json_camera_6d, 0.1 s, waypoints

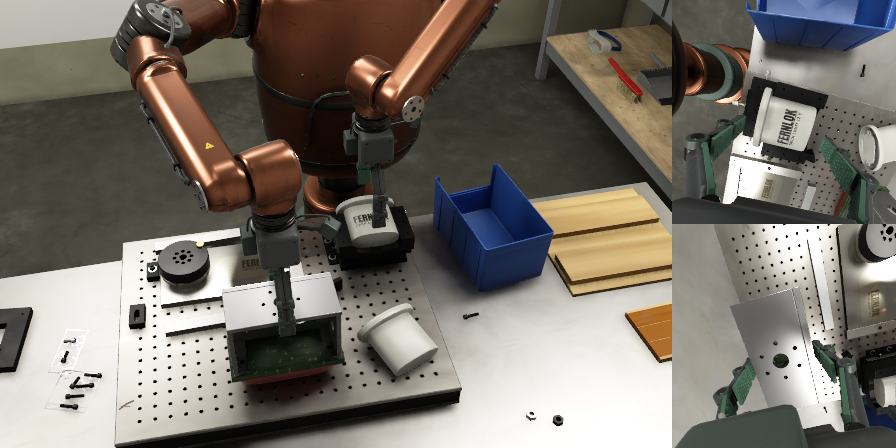R -87 126 1189, 1 74 67, -20 -65 73, 93. L 69 -45 1441, 2 74 67, 18 66 -73, 122. Camera 1061, -1 -74 -67
{"right": {"position": [-0.087, 0.126, 1.189], "rotation": [-0.979, 0.146, -0.144, -0.205, -0.654, 0.729], "gripper": 0.093}, "left": {"position": [0.069, -0.045, 1.441], "rotation": [0.984, -0.131, 0.120, 0.177, 0.659, -0.731], "gripper": 0.122}}

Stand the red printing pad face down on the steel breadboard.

{"right": {"position": [-0.088, 0.121, 1.185], "rotation": [-0.977, 0.151, -0.149, -0.212, -0.652, 0.728], "gripper": 0.109}, "left": {"position": [0.069, -0.022, 1.461], "rotation": [0.985, -0.128, 0.117, 0.173, 0.659, -0.732], "gripper": 0.122}}
